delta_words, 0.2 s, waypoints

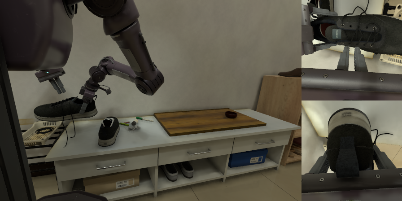R -365 240 752, -47 88 12, 25 26 -93, 81. L -460 148 731, 29 93 21, -93 33 -14, 10. Base. Camera 808, 1 25 97, 100 -2 0

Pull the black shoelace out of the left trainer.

R up 1 tipaway 0 close 10 L left 3 down 16 near 17 tipaway 9 cw 7 tipleft 5 B500500500
